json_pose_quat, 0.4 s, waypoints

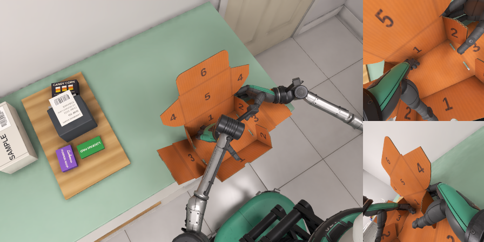R 557 -96 66, -6 99 -12, 100 5 -5, 85, tips 15 -2 126, 21 99 126, 4 98 126, -12 102 122, -28 97 106. L 489 36 44, -48 0 -87, -87 1 48, 96, tips 15 32 111, 21 -125 111, 4 -124 114, -13 -126 109, -29 -120 90. Base. Camera 393 317 962, 26 -24 -94, -63 -78 2
{"right": {"position": [0.557, -0.096, 0.066], "rotation": [0.496, -0.527, -0.530, -0.442], "gripper": 0.085, "thumb": [0.015, -0.002, 0.126], "index": [0.021, 0.099, 0.126], "middle": [0.004, 0.098, 0.126], "ring": [-0.012, 0.102, 0.122], "little": [-0.028, 0.097, 0.106]}, "left": {"position": [0.489, 0.036, 0.044], "rotation": [0.177, 0.680, -0.689, -0.177], "gripper": 0.096, "thumb": [0.015, 0.032, 0.111], "index": [0.021, -0.125, 0.111], "middle": [0.004, -0.124, 0.114], "ring": [-0.013, -0.126, 0.109], "little": [-0.029, -0.120, 0.090]}, "base": [0.000, 0.000, 0.000]}

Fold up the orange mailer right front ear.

{"right": {"position": [0.552, -0.093, 0.057], "rotation": [0.500, -0.527, -0.532, -0.436], "gripper": 0.096, "thumb": [0.015, -0.010, 0.124], "index": [0.022, 0.105, 0.124], "middle": [0.004, 0.104, 0.126], "ring": [-0.012, 0.103, 0.122], "little": [-0.028, 0.103, 0.103]}, "left": {"position": [0.482, 0.035, 0.034], "rotation": [0.212, 0.671, -0.679, -0.208], "middle": [0.005, -0.127, 0.112], "ring": [-0.012, -0.126, 0.108], "little": [-0.030, -0.121, 0.089]}}
